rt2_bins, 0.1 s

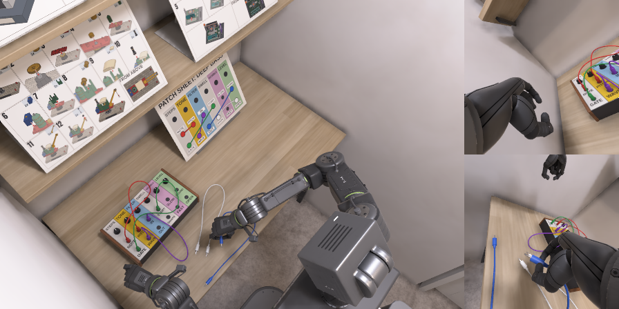R 398 -38 922, -3 9 -100, 67 74 5, 1, tips 16 29 90, 16 47 91, 6 38 52, -8 36 47, -19 35 43. L 495 243 1007, 33 9 -94, -91 -25 -34, 12, tips 14 -22 90, 14 -57 92, 5 -37 62, -8 -34 55, -18 -33 50. Base. Camera 154 285 2187, 30 -41 -86, -75 -66 6

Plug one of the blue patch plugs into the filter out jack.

0 135 128 130 119 115 144 255 128 127 129 128 128 128 128 128 128 128 128 128 128 128 128 128 128 128 128 128 128 217 128 128 128 128 128 128 128 128 128 128 128 128 128 128 128 128 128 128
